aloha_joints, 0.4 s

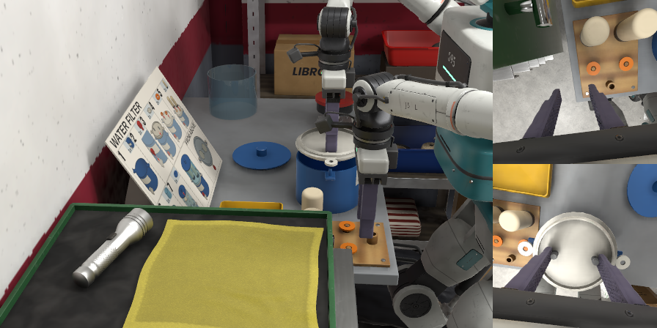R joints 127 14 -114 103 -56 72 80, 387 -22 939, 0 0 -100, -8 -100 0, 83. L joints 130 61 -125 128 105 -79 55, 351 256 896, 0 0 -100, -8 -100 0, 50. Torso joints 282. Base. Camera 539 1204 1535, 3 -88 -47, -100 -2 -3
[2.268, 1.056, -2.186, 2.232, 1.835, -1.384, 0.965, 0.39, 2.210, 0.239, -1.986, 1.790, -0.984, 1.249, 1.402, 0.65, 0.282, 0.000, 0.000, 0.000]

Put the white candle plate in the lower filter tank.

[2.268, 1.057, -2.186, 2.232, 1.834, -1.384, 0.966, 0.39, 2.192, 0.234, -2.001, 1.801, -1.005, 1.225, 1.412, 0.60, 0.282, 0.000, 0.000, 0.000]
